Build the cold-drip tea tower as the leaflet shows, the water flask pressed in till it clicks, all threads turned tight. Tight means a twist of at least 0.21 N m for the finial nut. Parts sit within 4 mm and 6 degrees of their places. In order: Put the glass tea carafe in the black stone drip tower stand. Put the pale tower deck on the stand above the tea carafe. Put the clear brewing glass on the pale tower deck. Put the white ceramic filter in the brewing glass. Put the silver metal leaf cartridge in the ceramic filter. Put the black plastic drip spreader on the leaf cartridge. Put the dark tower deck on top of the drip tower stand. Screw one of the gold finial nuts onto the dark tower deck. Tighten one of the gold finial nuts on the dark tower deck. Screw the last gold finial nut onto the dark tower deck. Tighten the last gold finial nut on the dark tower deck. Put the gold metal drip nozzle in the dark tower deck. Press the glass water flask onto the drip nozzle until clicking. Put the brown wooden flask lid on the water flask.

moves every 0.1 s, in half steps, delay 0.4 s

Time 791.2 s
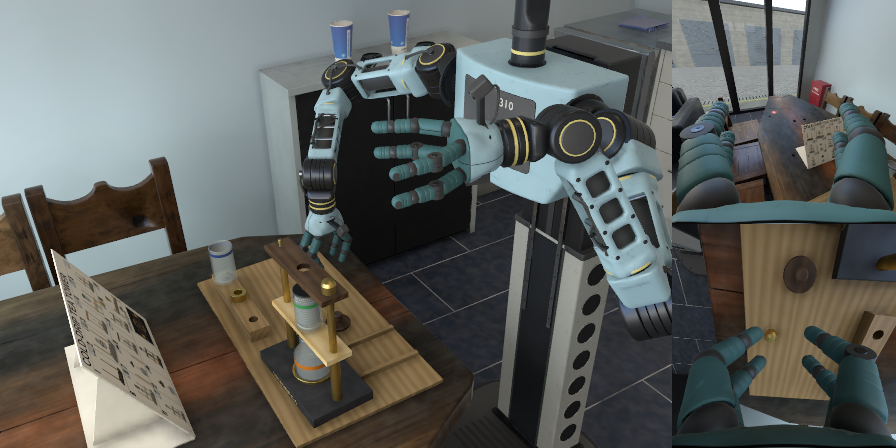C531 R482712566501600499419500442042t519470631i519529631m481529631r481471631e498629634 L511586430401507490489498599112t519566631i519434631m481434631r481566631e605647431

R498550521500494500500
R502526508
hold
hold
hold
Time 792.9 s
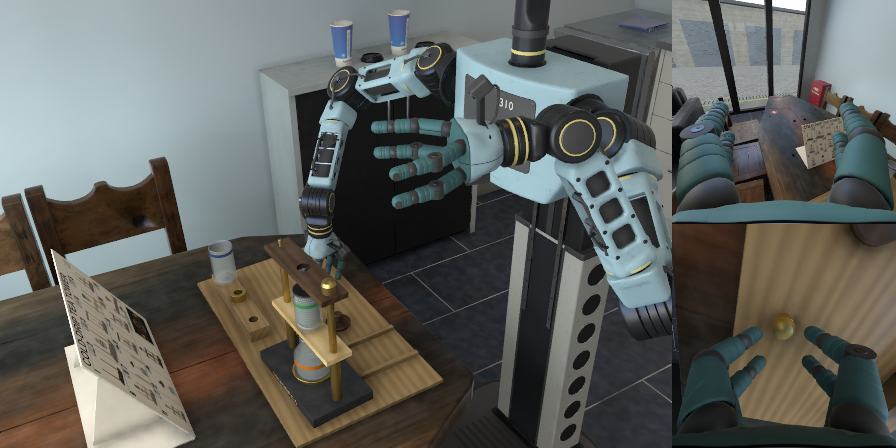C531 R478737580500600500431500428042t519470631i519529631m481529631r481471631e501634636 L511586430401507489489498599112t519566631i519434631m481434631r481566631e605647431

Rt500505500i500494500m500494500r500506500
R502498500t500511500i500488500m500488500r500512500
Rt500511500i500488500r500512500
Rt500510500i500493500m500490500r500510500
Rt500502500i500495499m500496499r500504499
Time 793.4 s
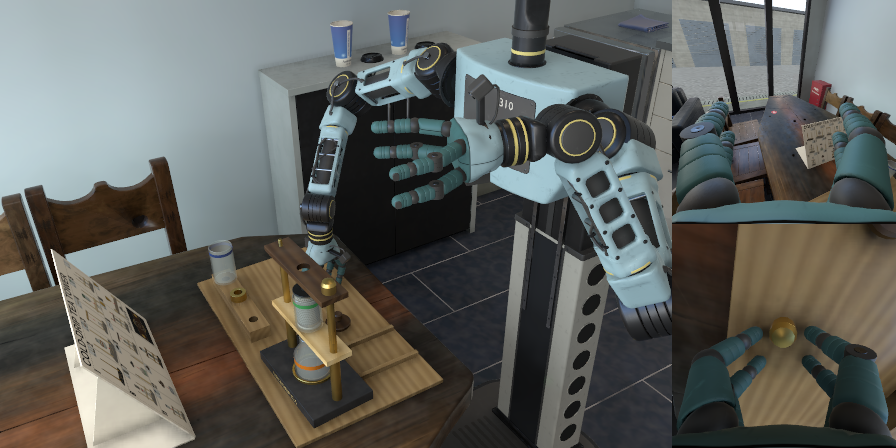C531 R478741580500600500431500428042t519471631i519529631m481529631r481471631e501636635 L511586430401507489489498599112t519566631i519434631m481434631r481566631e605647431

Rt500505497i500488495m500491496r500509496
Rt500509496i500480492m500485493r500515493
Rt500511496
Rt500513496i500481493m500489496r500511496
hold
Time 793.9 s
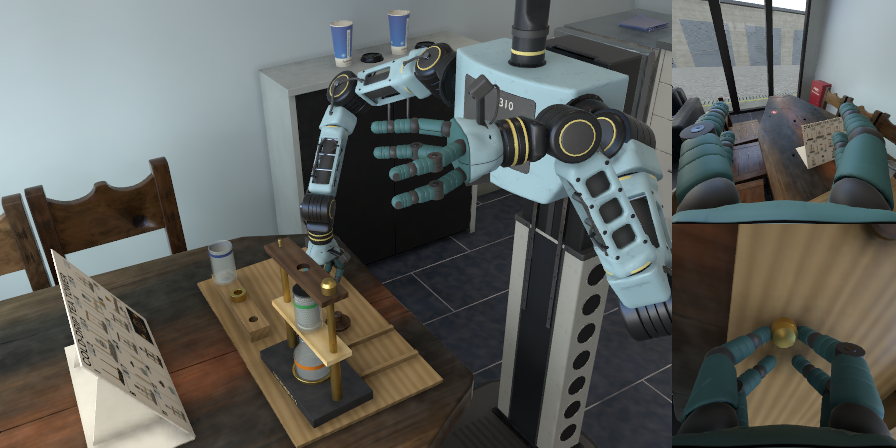C531 R478740580500600500431500428023t519481631i519520632m481516631r481484631e501636635 L511586430401507489489498599112t519566631i519434631m481434631r481566631e605647431

hold
Ri500480492
hold
hold
hold
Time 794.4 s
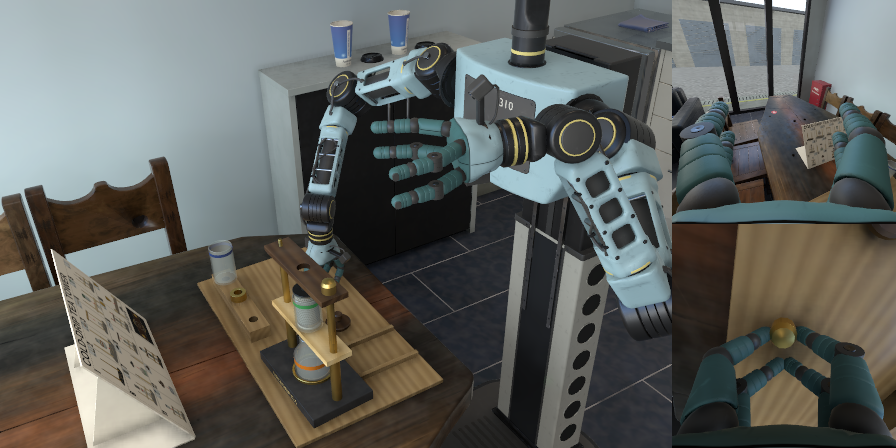C531 R478740580500600500431500428020t519481630i519518631m481506627r481494627e501636635 L511586430401507489489498599112t519566631i519434631m481434631r481566631e605647431

hold
R502498498
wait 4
R502484500500498500500
R502466498500494500500
R496440491500476500500
R488420482500454500500e491464508
R479398468500426500500
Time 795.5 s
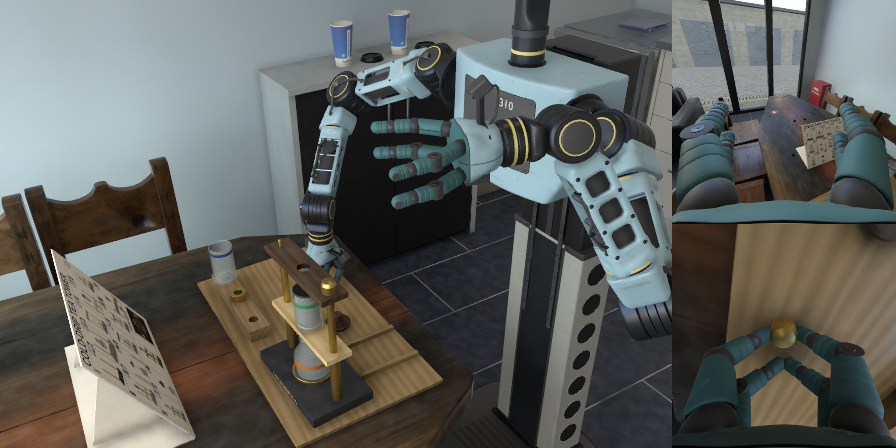C531 R478740580500600500431500428020t519482630i519518631m481506627r481494627e501636634 L511586430401507489489498599112t519566631i519434631m481434631r481566631e605647431

R473382457500404500500
R471372449502388500500
R470366445502380500500
R469364441502376500500
R471364439502376500500
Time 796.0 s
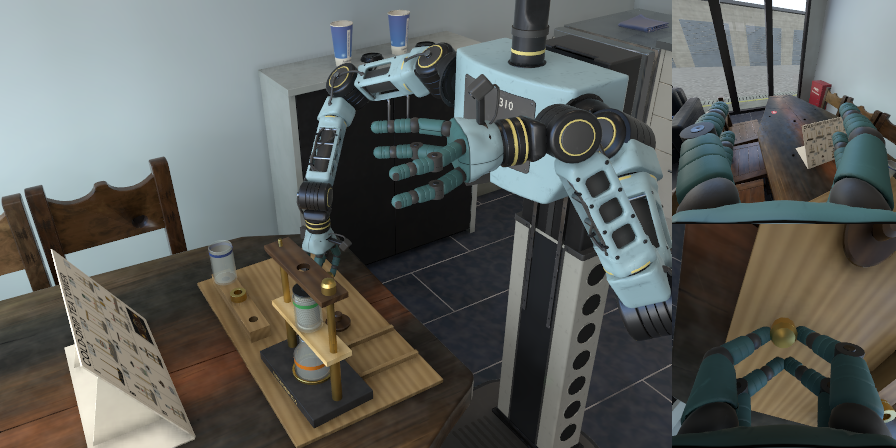C531 R477729578499600500447499415020t519482630i519518631m481506627r481494627e501631636 L511586430401507489489498599112t519566631i519434631m481434631r481566631e605647431

R472366434500374500500
R474368432500374500500e464468456
R477372429500374500500
R481376426502374500500
R484380424502374500500
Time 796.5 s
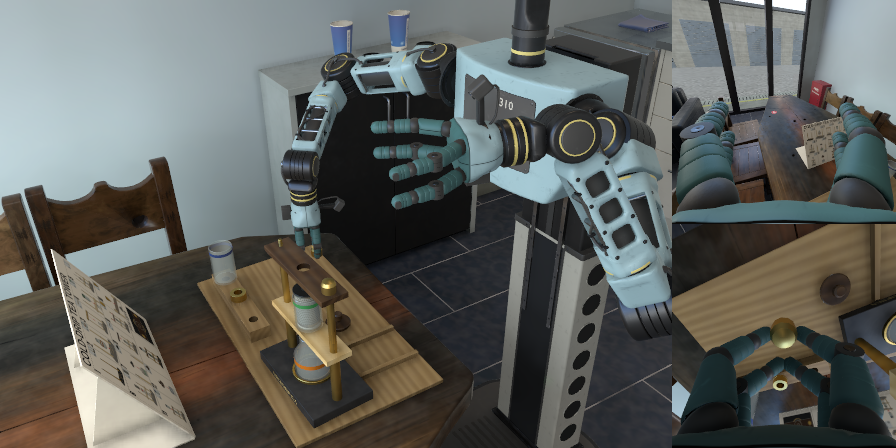C531 R471704567499600500522500402020t519482630i519518631m481506627r481494627e497624635 L511586430401507489489498599112t519566631i519434631m481434631r481566631e605647431

R485384419502374500500
R490390412500374500500
R495396407500374500500
R503406397500374500500e469466400
R510418390500376500500e473466391
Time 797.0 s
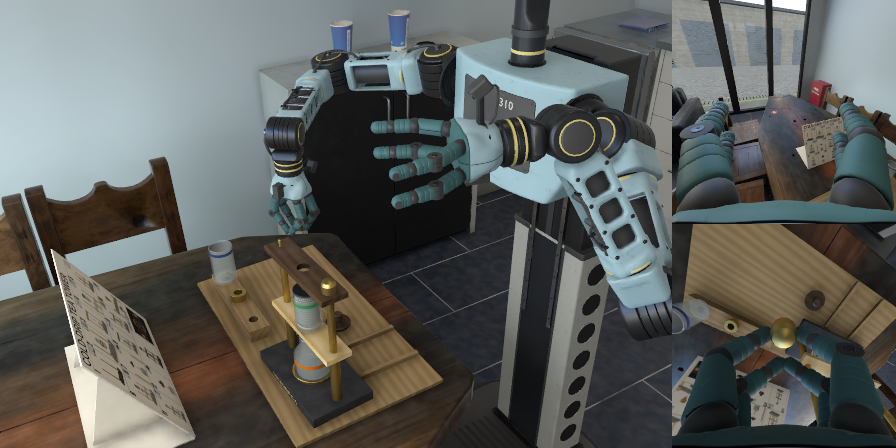C531 R466679553500600500588500453020t519482630i519518631m481506627r481494627e490619625 L511586430401507489489498599112t519566631i519434631m481434631r481566631e605647431

R517440388500386500500e481472390
R523464393500400502500e488482396
R521500414498424502500e493496418
R518528439498446502500
R510542467498470500500
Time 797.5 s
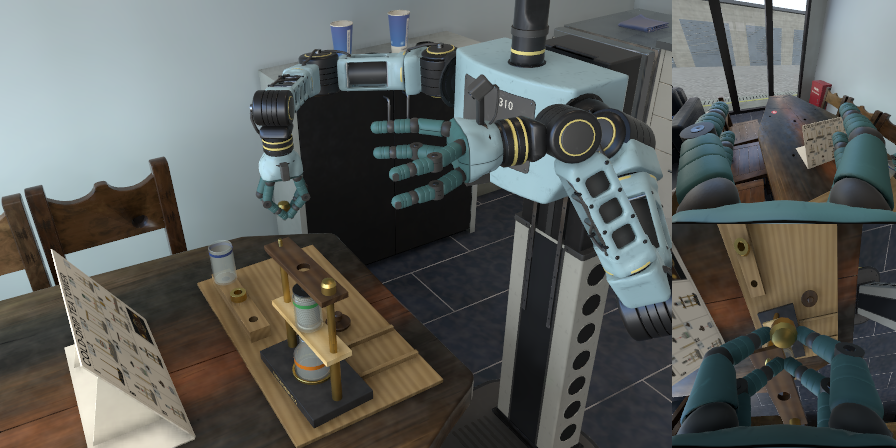C531 R464659534501600500593499536020t519482630i519518631m481506627r481494627e484613607 L511586430401507489489498599112t519566631i519434631m481434631r481566631e605647431

R505536487
R502524498
R502512502
hold
hold
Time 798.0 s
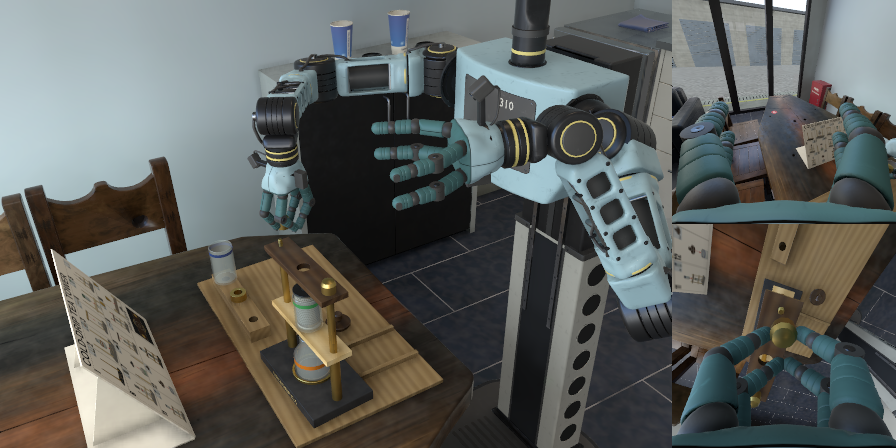C531 R468658517500600501564499577020t519482630i519518631m481506627r481494627e482612592 L511586430401507489489497599112t519566631i519434631m481434631r481566631e605647431

hold
hold
hold
R501498504
hold
R501498504
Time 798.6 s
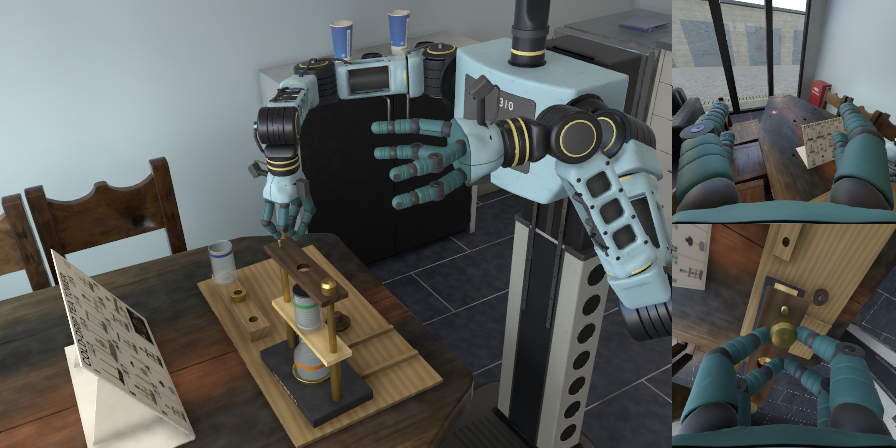C531 R468662517500600500562500578020t519482630i519518631m481506627r481494627e482613592 L511586430401507489489498599112t519566631i519434631m481434631r481566631e605647431

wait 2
R501500504
R499500504
R497502507
R495504507
R494504509
R494504509
R494504509
R494506509
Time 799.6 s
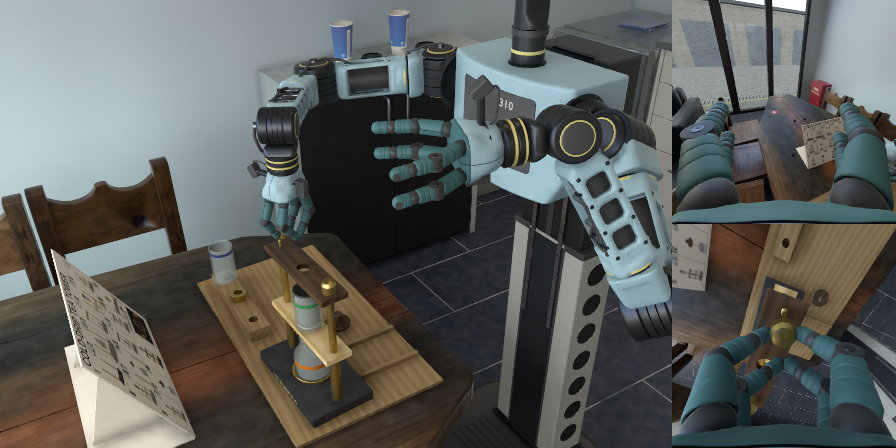C531 R467662517500600500562500578020t519482630i519518631m481506627r481494627e482613592 L511586430401507489489498599112t519566631i519434631m481434631r481566631e605647431

R494506509
R496504509
R498504509
R499506506
R501508504
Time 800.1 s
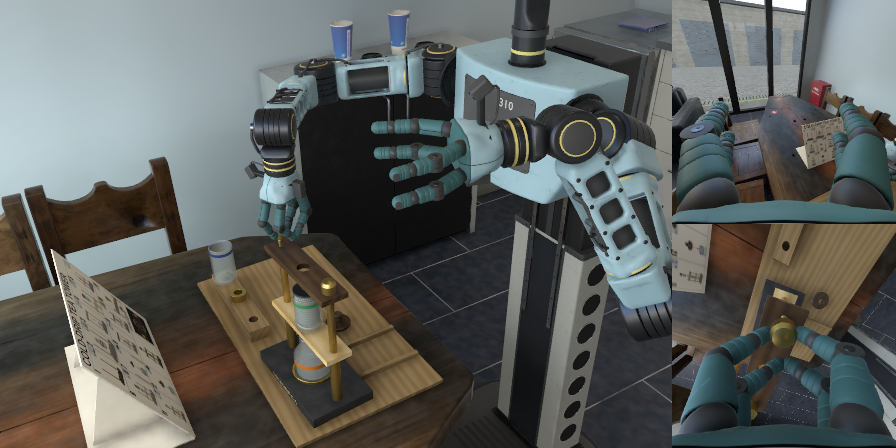C531 R466663518500600500562500578020t519482630i519518631m481506627r481494627e482614593 L511586430401507489489498599112t519566631i519434631m481434631r481566631e605647431

R500510502
R500512502
R500512502
R502512502
R503510504
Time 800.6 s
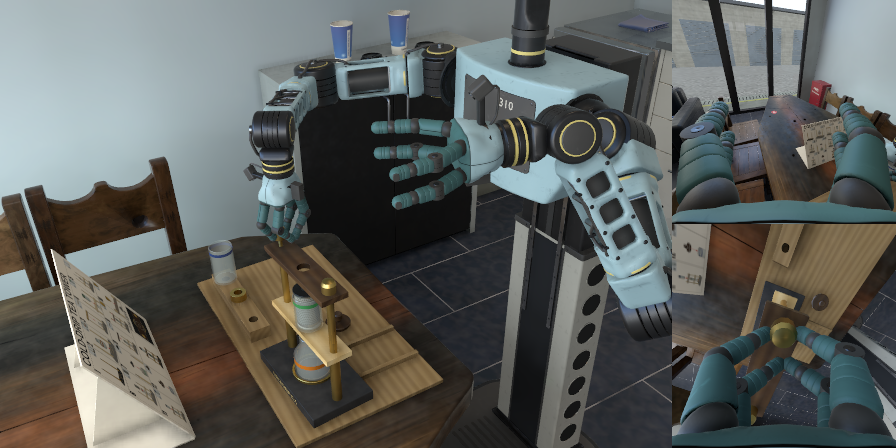C531 R465665519500600500562500578020t519482630i519518631m481506627r481494627e482614594 L511586430401507489489498599112t519566631i519434631m481434631r481566631e605647431

R503508504
hold
R500502502
hold
hold
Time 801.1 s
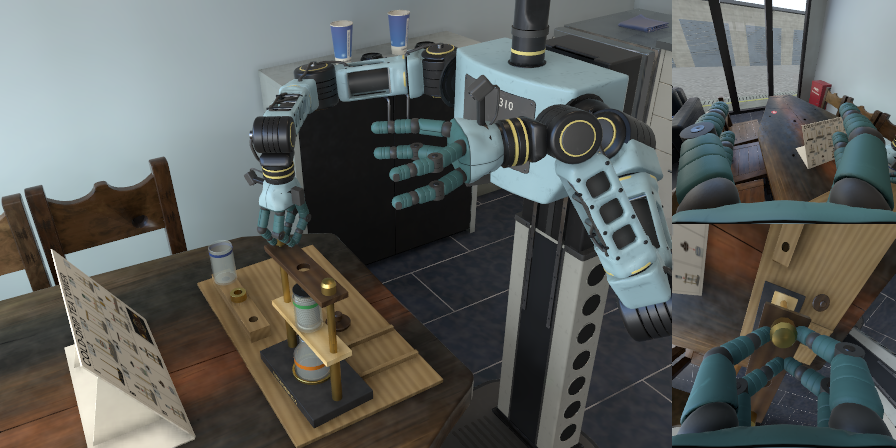C531 R465667519500600500562500578020t519482630i519518631m481506627r481494627e483615594 L511586430401507489489498599112t519566631i519434631m481434631r481566631e605647431

hold
R498500500500522500500
R495500497500548500500
R489500494500588500500
R484500493500618500500
R480500494500640502500e501502485
R477500499500650502500e501502487
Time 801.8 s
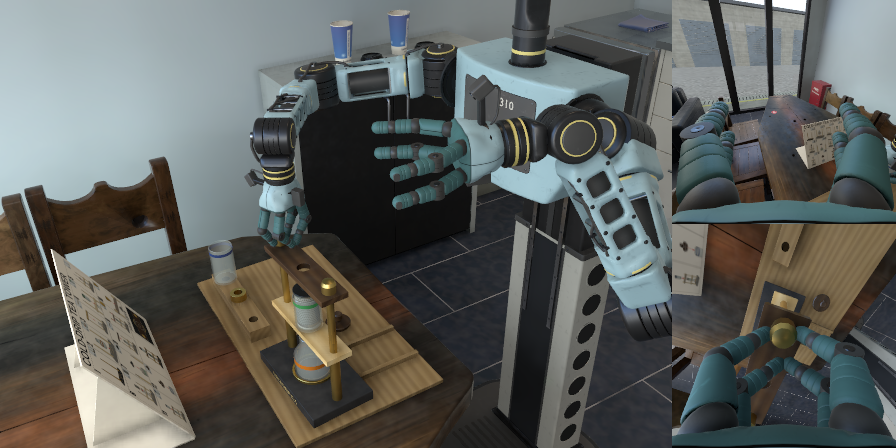C531 R465668519500600500563500577020t519481630i519518631m481506627r481494627e483616594 L511586430401507489489498599112t519566631i519434631m481434631r481566631e605647431

R476500503498654502500e500502492
R475500509498656502500e499500496
R478500513498656502500
R481500518500656500500
R484500522500656500500
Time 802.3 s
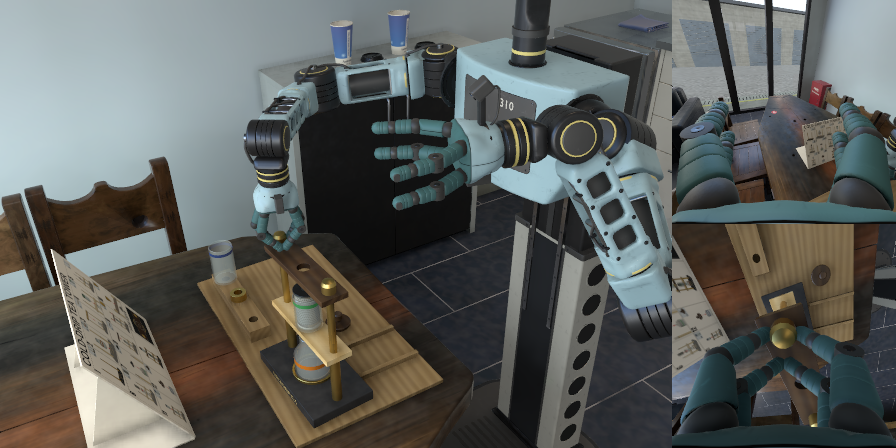C531 R462668518500600501599500513020t519481630i519518631m481506627r481494627e483617591 L511586430401507489489497599112t519566631i519434631m481434631r481566631e605647431

R489500525500656500500
R494500528500656502500e500502518
R499500527500654502500
R504500528500654500500
R510500527500656500500
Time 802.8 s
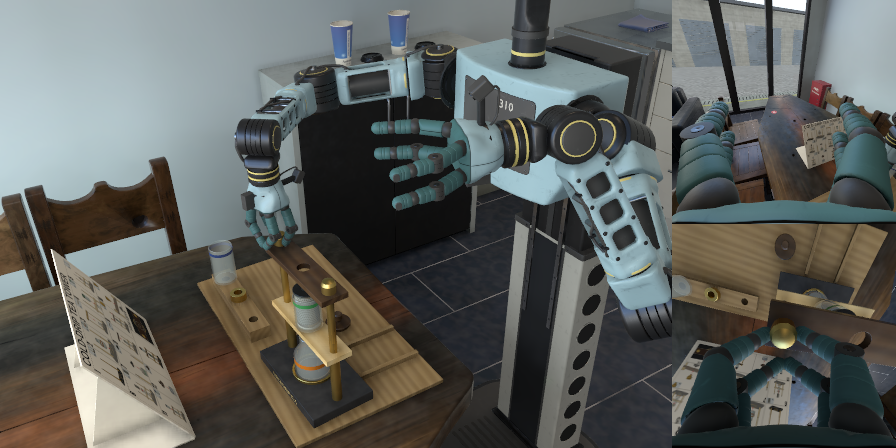C531 R458668519500600500560500420020t519481630i519518631m481506627r481494627e483617592 L511586430401507490489497599112t519566631i519434631m481434631r481566631e605647431

R513500524500656500500
R519500521500656500500e503504522
R522500518500656500500
R525500513500656500500
R526500507500656500500
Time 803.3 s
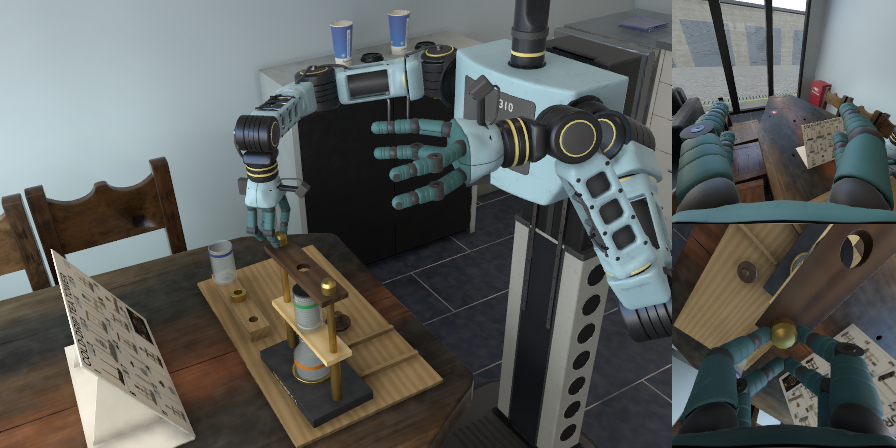C531 R457668524500600500460500408020t519481630i519518631m481506627r481494627e483618596 L511586430401507490489498599112t519566631i519434631m481434631r481566631e605647431

R525500503500656500500
R526500497500656500500
R523500491500656500500e500508492
R522500487500656500500e500504488
R517500484500652500500t500509497i500485494m500495497r500505497
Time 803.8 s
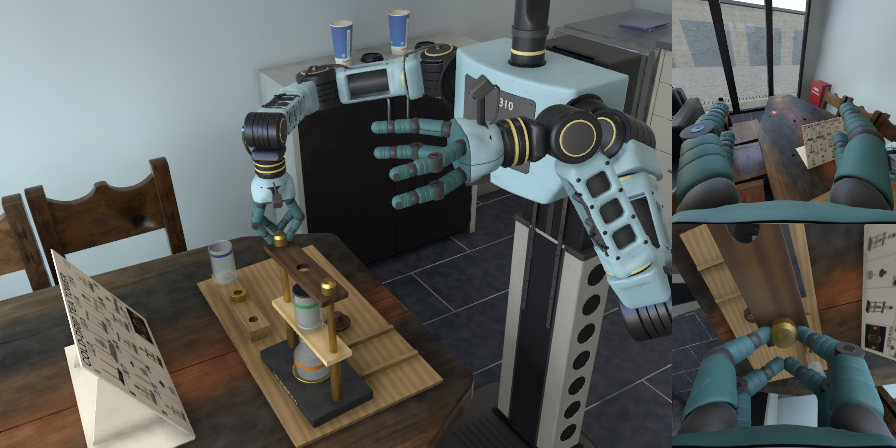C531 R461668527500600500401500490020t519481630i519518631m481506627r481494627e483620600 L511586430401507490489498599112t519566631i519434631m481434631r481566631e605647431

R511500485500630500500t500503499i500495498m500498499r500502499
R508500488500600500500t500499500i500501500m500501500r500499500
R503500495500550500500t500497500i500503500m500503500r500497500
R500500502500498500500t500495500i500505500m500505500r500495500
R498500511500440500500t500493500i500507500m500513502r500487502
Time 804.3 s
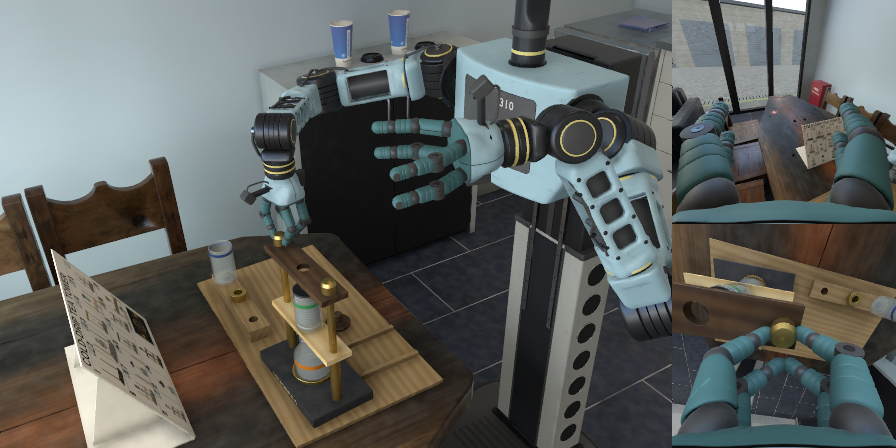C531 R465668525500600500442500581020t519481630i519518631m481506627r481494627e483622599 L511586430401507489489498599112t519566631i519434631m481434631r481566631e605647431

R493500518500394500500i500505500m500514503r500486503
R490500520500362500500t500499500m500513503r500488503e499488515
R484498520500346500500m500508502r500492502e499484515
R479498517500340500500
R478498511500338500500t500501501m500503501r500497501
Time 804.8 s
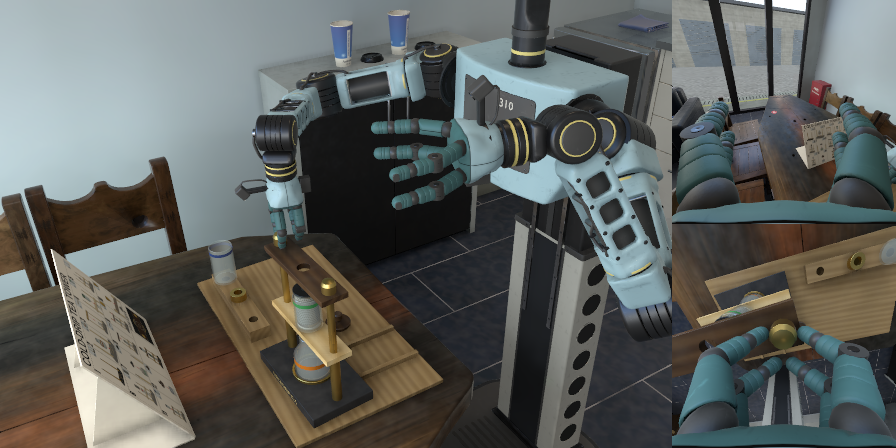C531 R466668524500600500469500595031t519476630i519523631m481512627r481488628e483623598 L511586430401507489489498599112t519566631i519434631m481434631r481566631e605647431

R477498505500338498500
R476498501500336500500
R476498495500336500500e496486482
R479500488500336500500
R482498483500336500500
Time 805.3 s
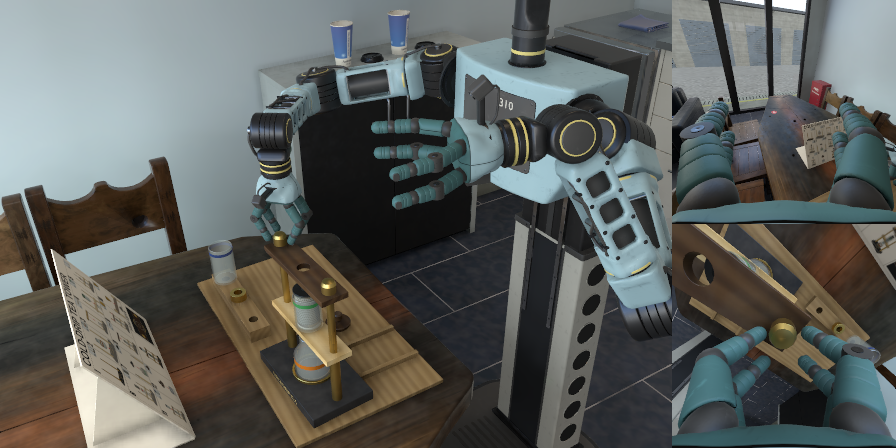C531 R462668527500600501403500526035t519474631i519526631m481524631r481476631e483620600 L511586430401507489489498599112t519566631i519434631m481434631r481566631e605647431

R488498480500338500500
R494498479500336500500
R499500476500336500500
R503500477500336500500e498488472
R510498478500338500500
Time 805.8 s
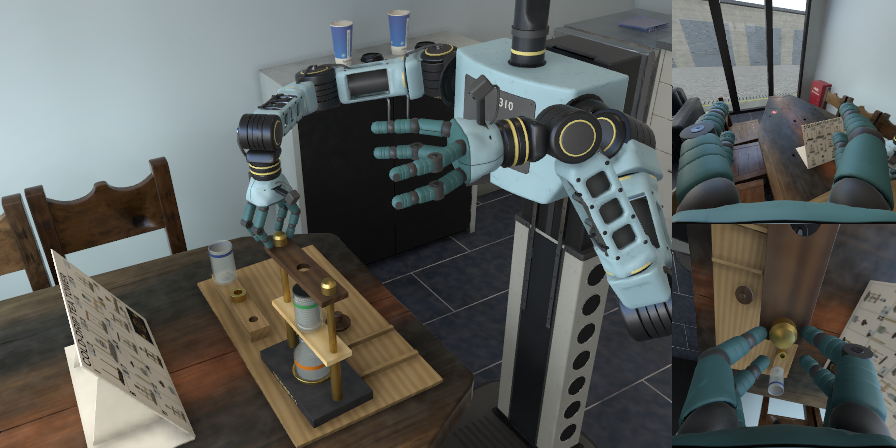C531 R458668525500600501434500425035t519475631i519526631m481525631r481475631e483619598 L511586430401507489489498599112t519566631i519434631m481434631r481566631e605647431

R514498481500338500500
R519498484500338500500
R522498487500336500500
R525498493500336500500e501498496
R526498497500336500500e500496500
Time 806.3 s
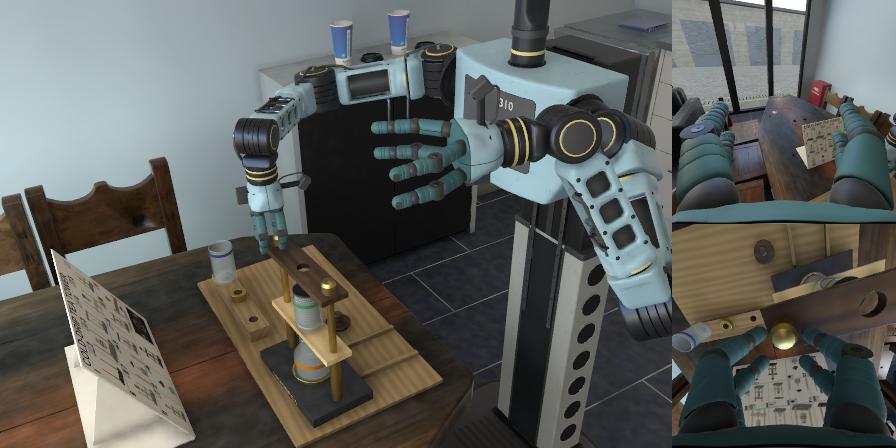C531 R457668521500600501538501407035t519475631i519526631m481525631r481475631e483617593 L511586430401507489489498599112t519566631i519434631m481434631r481566631e605647431

R527498503500336500500e499492506
R526500509500338498500e498492511
R523498514500340498500t500506500i500494500m500494500r500506500
R520500516500354498500i500489500m500489500r500511500
R516498517500374500500t500506500r500505500
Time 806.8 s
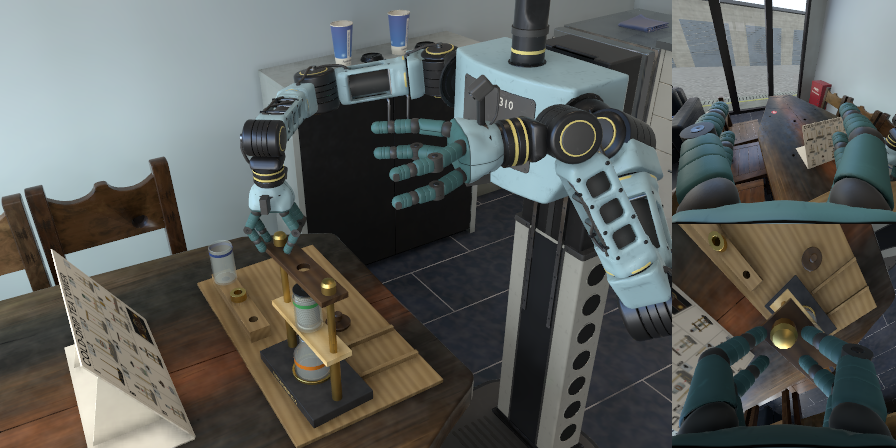C531 R461668518500600501600500492035t519475631i519526631m481525631r481475631e483617591 L511586430401507489489498599112t519566631i519434631m481434631r481566631e605647432

R509498514500416500500i500498500m500495500r500505500
R506498509500454500500t500504499i500496498m500498499r500503499
Rt500509496i500489495m500492496r500511496
Rt500513495i500481493m500485493r500517493
Rt500513495i500480492m500485493r500516493
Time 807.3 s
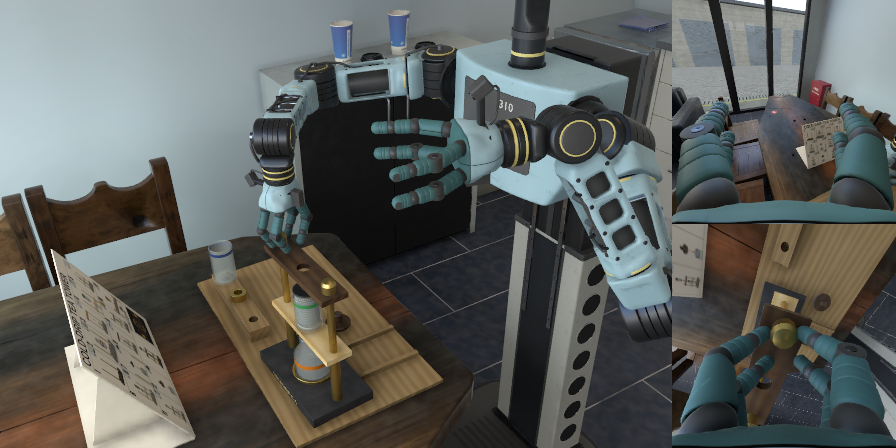C531 R465668520500600500557500582024t519480632i519520632m481517631r481482631e482616594 L511586430401507490489498599112t519566631i519434631m481434631r481566631e605647431

Rt500513495i500479492m500489495r500511495
R500498502500512500500
R500498498500534500500i500480492
R494498493500570500500m500493497
R490498490500608500500e500498482
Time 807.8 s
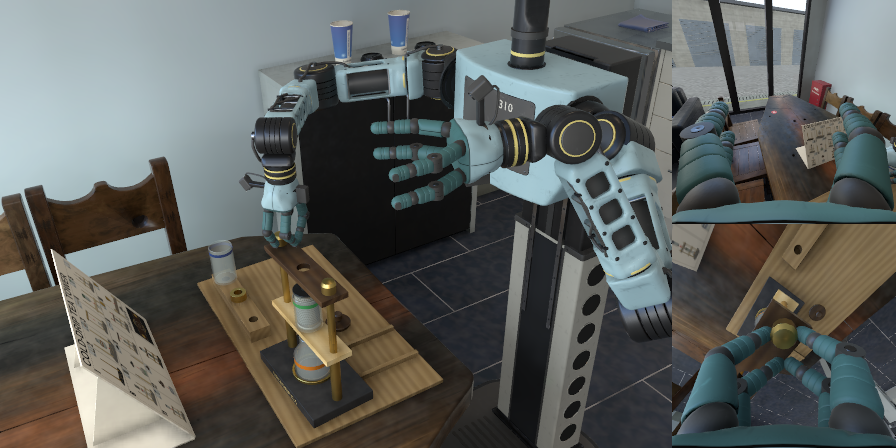C531 R466668520500600500540500592020t519482631i519518631m481506627r481494627e482616595 L511586430401507489489498599112t519566631i519434631m481434631r481566631e605647431

R485498489500636502500
R481498490500654502500
R478498494500660502500
R478498501500662502500
R477498505500662502500e500498492
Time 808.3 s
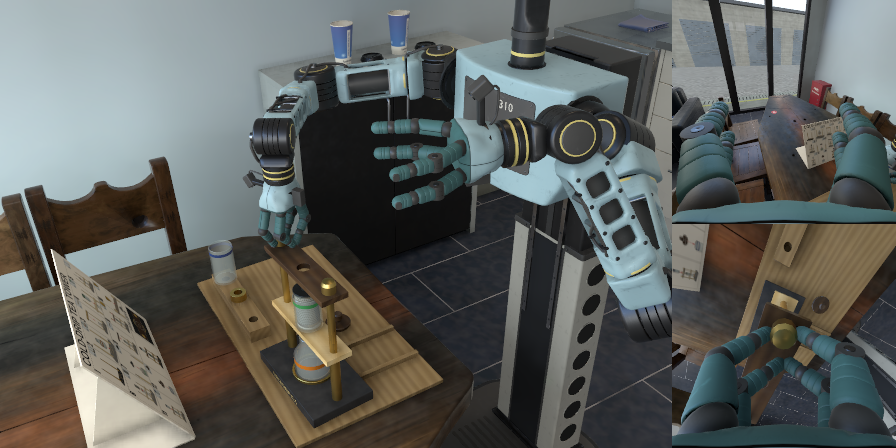C531 R465668519501600500565499576020t519482631i519518631m481506627r481494627e482616594 L511586430401507489489498599112t519566631i519434631m481434631r481566631e605647431

R478498511500662502500
R481498516500664502500
R484498520498664500500
R489498525498664500500
R493498526500662500500e499502516
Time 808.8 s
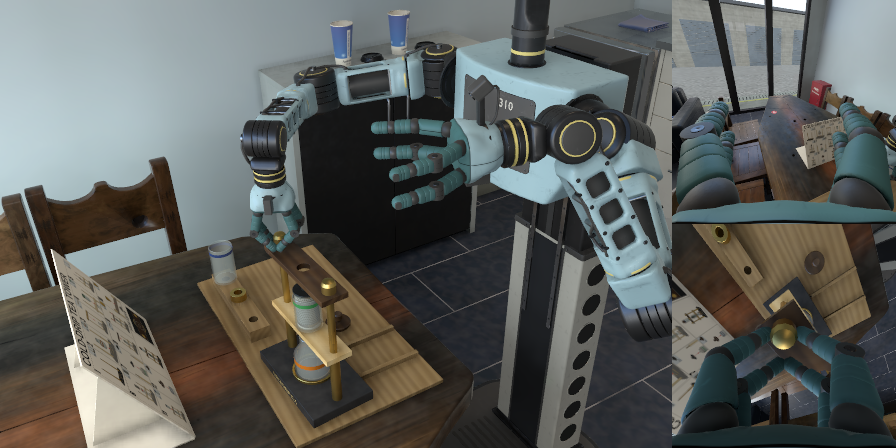C531 R460668518500600501598500481020t518482631i519518631m481506627r481494627e483617591 L511586430401507489489498599112t519566631i519434631m481434631r481566631e605647431

R499498527500662500500
R504498528500662500500
R510498527500662500500
R515498523500664500500
R519498521500664500500e501504516
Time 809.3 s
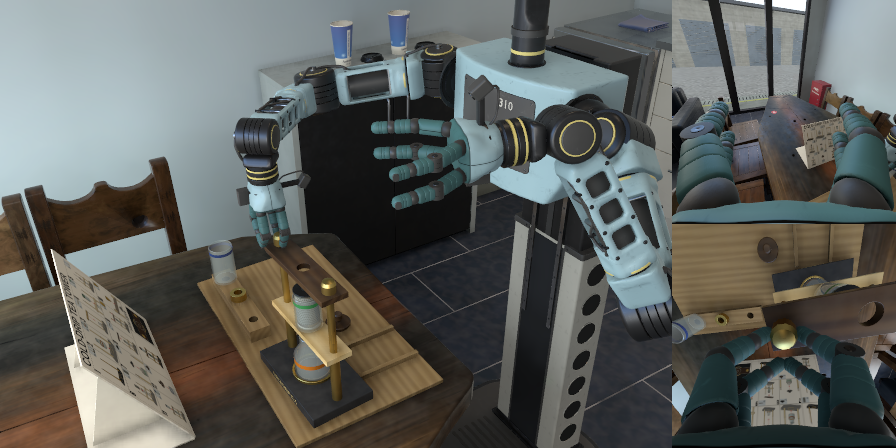C531 R457668521500600500527500404020t518482631i519518631m481506627r481494627e483618594 L511586430401507490489498599112t519566631i519434631m481434631r481566631e605647431

R522498516500664500500
R525498511500662500500
R526498507500662500500
R527498501500662500500
R525498495500664500500e501508496
